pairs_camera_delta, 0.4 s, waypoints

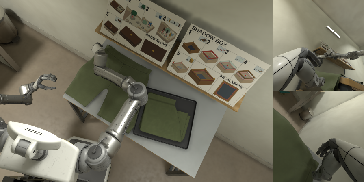R -233 -265 1619, 33 -4 94, -70 -68 21, 57, tips 13 14 134, 25 87 135, 6 87 135, -11 88 131. L -565 -47 1603, 98 20 6, -20 85 48, 44, tips 14 -21 134, 25 -81 135, 7 -82 135, -12 -82 132. Base. Camera 2322, 8 -34 -94

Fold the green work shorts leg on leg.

R: position x=+2 y=-19 z=+16 rotation rx=-0.6 ry=-0.4 rz=-0.8 grip=-1 thumb thumb_x=+0 thumb_y=+0 thumb_z=+0 index index_x=+0 index_y=+0 index_z=+0 middle middle_x=+0 middle_y=+0 middle_z=+0 ring ring_x=+0 ring_y=+0 ring_z=+0 | L: position x=+6 y=+24 z=+21 rotation rx=-11.3 ry=+5.5 rz=-10.0 grip=-10 thumb thumb_x=+0 thumb_y=-4 thumb_z=+0 index index_x=+0 index_y=+3 index_z=+0 middle middle_x=+0 middle_y=+3 middle_z=+0 ring ring_x=+0 ring_y=+2 ring_z=+0 | base forward=+0 left=+0 turn_left=+0.0
